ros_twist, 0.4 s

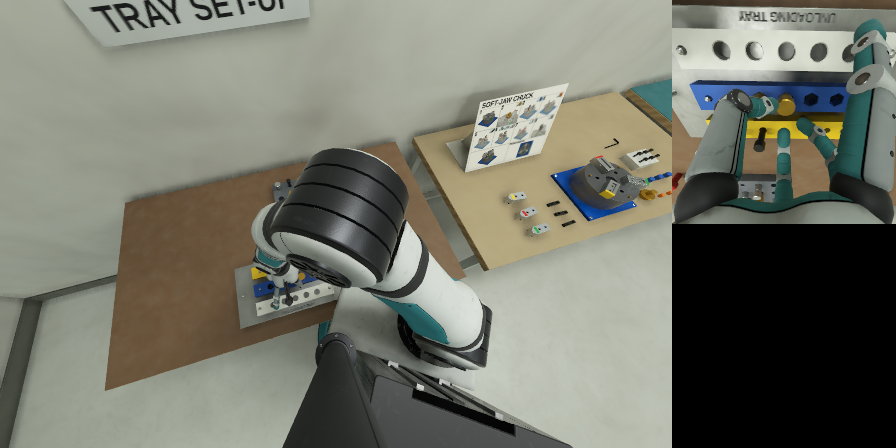R 96 409 78, 0 0 -100, 33 94 0, 33, tips 0 -24 146, 101 -33 138, 14 20 146, -14 20 146, -101 -33 138. Base. Head 18 66. Camera -4 208 875, 39 12 -91, 30 -95 0

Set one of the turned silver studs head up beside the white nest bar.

twist: {linear: {x: 0.203, y: 0.074, z: 0.047}, angular: {x: 0.01, y: 0.00, z: -0.48}}
gripper: {position: 0.034}
thumb: {thumb_x: 0.000, thumb_y: 0.000, thumb_z: 0.000}
index: {index_x: 0.008, index_y: -0.002, index_z: -0.008}
middle: {middle_x: 0.000, middle_y: 0.000, middle_z: 0.000}
ring: {ring_x: -0.001, ring_y: 0.001, ring_z: 0.002}
little: {little_x: -0.010, little_y: -0.003, little_z: -0.008}
cmd_vel: {linear: {x: 0.000, y: 0.000}, angular: {z: 0.000}}
head: {pan: 0.00, tilt: 0.00}
